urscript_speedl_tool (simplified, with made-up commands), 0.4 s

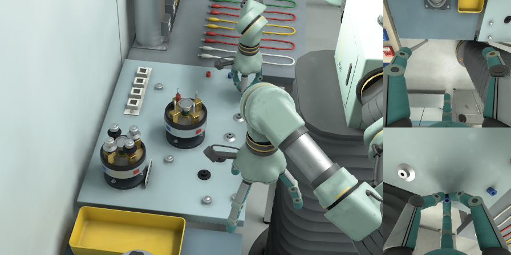R 180 1236 1428, 0 100 0, 21 0 98, 8, tips 0 -13 146, 11 6 146, -10 5 146. L 137 937 761, 0 100 0, -40 0 92, 142, tips 0 82 147, 71 -41 147, -71 -41 147. Base. Camera 1266, 1 70 71, 100 -2 0

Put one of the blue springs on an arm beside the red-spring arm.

right: speedl(in_tool([0.104, -0.151, -0.180, 0.00, 0.00, -0.30]), a=5)
right: rq_move(255)
right: set_thumb([0.000, 0.000, 0.000])
right: set_index([0.000, 0.000, 0.000])
right: set_middle([0.000, 0.000, 0.000])
left: speedl(in_tool([0.000, 0.000, 0.000, 0.00, 0.00, 0.00]), a=5)
left: rq_move(0)
left: set_thumb([0.000, 0.000, 0.000])
left: set_index([0.000, 0.000, 0.000])
left: set_middle([0.000, 0.000, 0.000])
set_base([0.000, 0.000, 0.000])
